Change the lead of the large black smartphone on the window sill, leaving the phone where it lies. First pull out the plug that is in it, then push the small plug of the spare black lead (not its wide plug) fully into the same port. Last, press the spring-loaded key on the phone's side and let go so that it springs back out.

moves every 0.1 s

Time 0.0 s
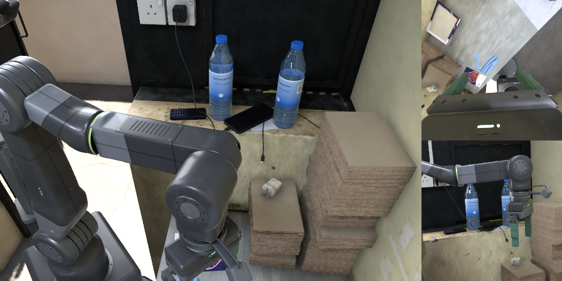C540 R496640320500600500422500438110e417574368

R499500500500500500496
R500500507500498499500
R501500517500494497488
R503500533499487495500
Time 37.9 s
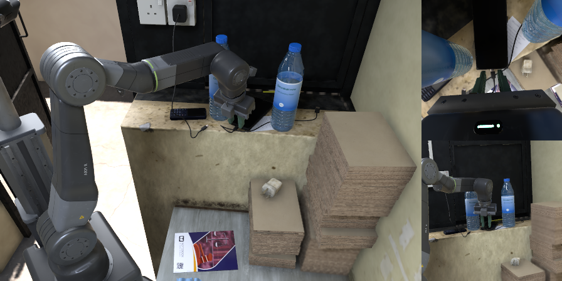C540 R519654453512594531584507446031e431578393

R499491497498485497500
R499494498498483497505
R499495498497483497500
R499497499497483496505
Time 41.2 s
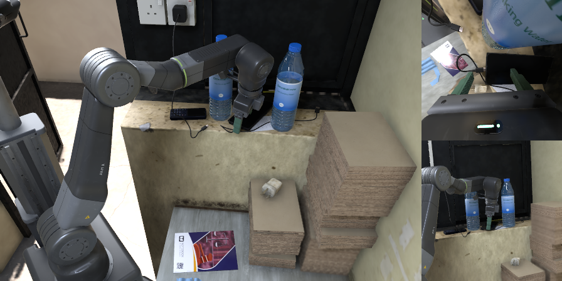C540 R524656457493598521546485588084e446586403

R499507499
R499506499
R499507499
R499508500
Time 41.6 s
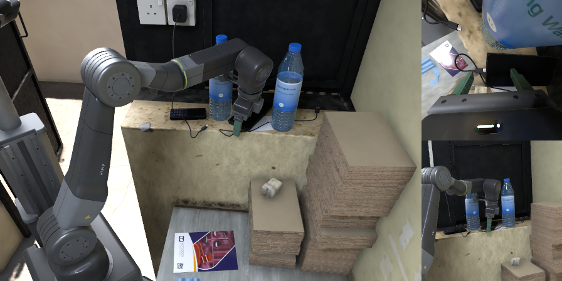C540 R524659457493598521546484588085e446586403

R499509500
R499510500
hold
hold
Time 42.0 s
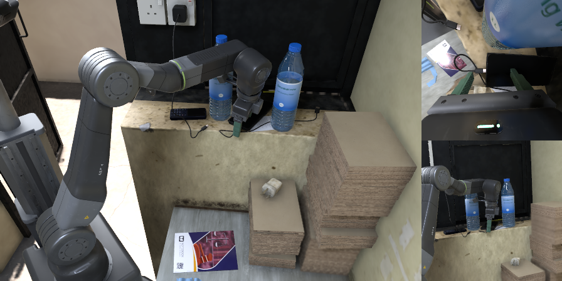C540 R524659457495597523545482587084e446585403

R499510499
hold
hold
R499509499496500503500
hold
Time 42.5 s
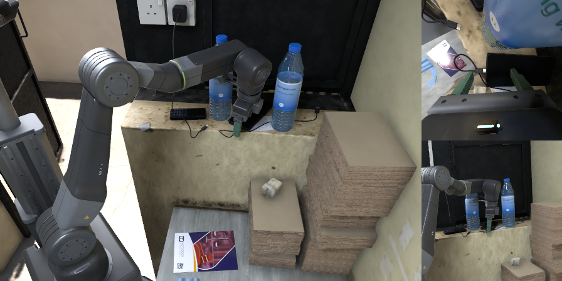C540 R524659457495597522545483588084e446586403

R499508499495500504500
R499508499493500506500
R499507499493499506500
R499508499493499506500
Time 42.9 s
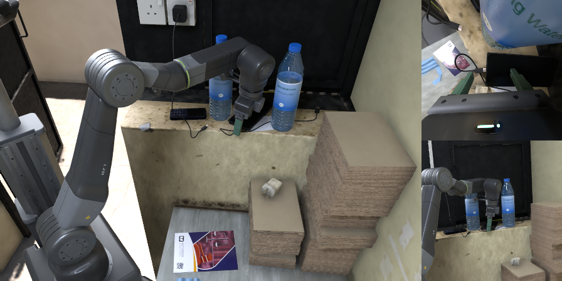C540 R524658457490598517545489589084e448587405

R499508499493498505500
R500508499494497504500
R500509498496497503500
R500509498496497503500
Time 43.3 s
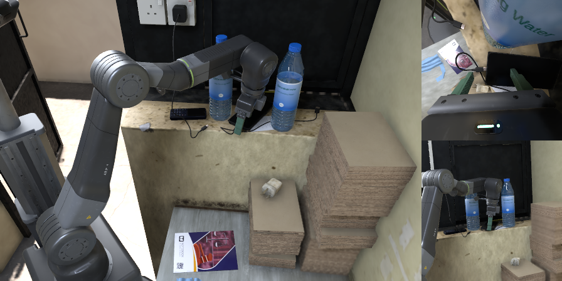C540 R525658457487598513542493591085e450589407

hold
R499510499
hold
hold
R499510499498500502500
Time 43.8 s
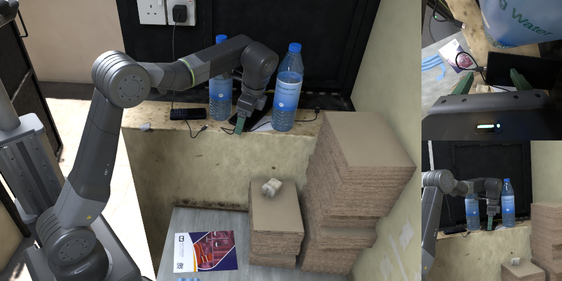C540 R525658457487598513541494591084e451589407

R499511499498500501500
R499513499499500500500
R498514499500500500500
R498515499500501501500
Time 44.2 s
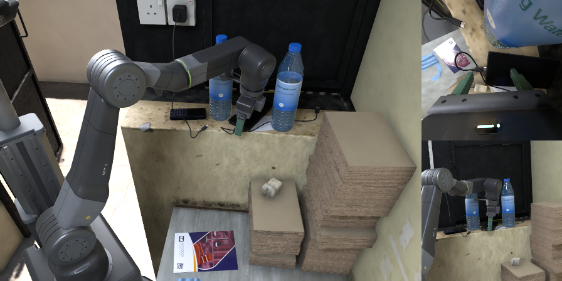C540 R525658457491598517541488591085e449588406

R498515499499502501500
R498515499498502502500
R498514499497502503500
hold
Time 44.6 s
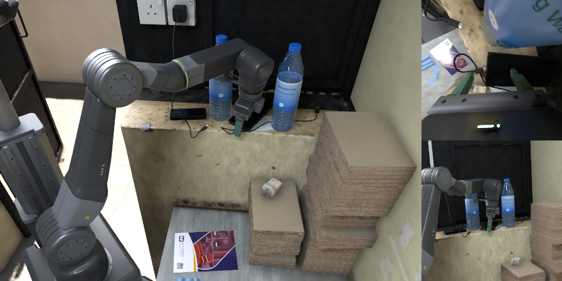C540 R525659457493598520543485589085e447587404

R498514499
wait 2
R499514500495500504495
R500515501496500503500
R500515501496500503500
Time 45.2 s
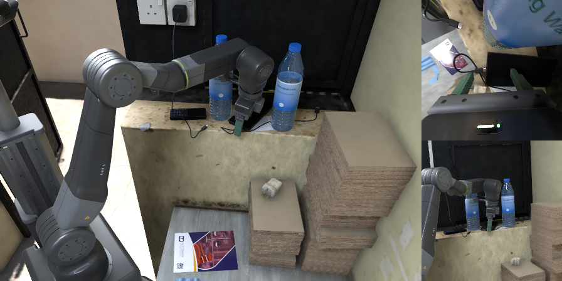C540 R525659457493598520543485589084e447587404

hold
hold
R498515499495501504500
hold
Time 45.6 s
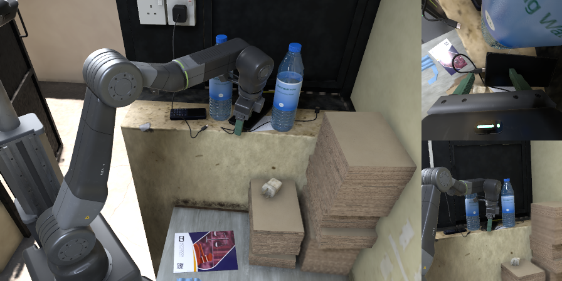C540 R525659458493598520543485589080e447587404

R498515500496502504500
hold
R498515499495501504500
R498515499495501504500
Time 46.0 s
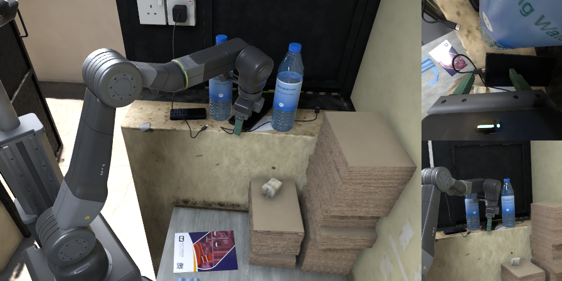C540 R525659458493598520545485588080e447587404

hold
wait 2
R499516500496500504496
R500516501
hold
